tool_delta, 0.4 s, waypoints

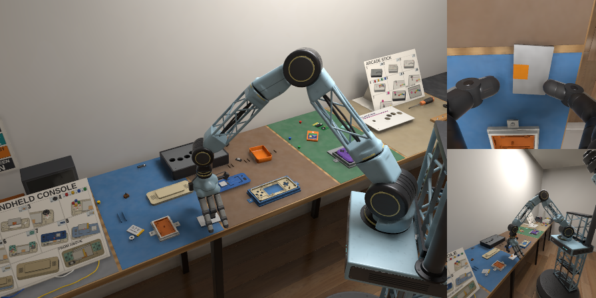R -96 1070 1202, 0 100 1, 39 1 -92, 56, tips 0 -40 164, 30 124 158, 0 39 166, -30 124 158. Base. Camera 1115, -1 55 84, 100 3 0

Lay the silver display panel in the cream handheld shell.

R503517530499500501501t500499500i500502499m500500500r500502499
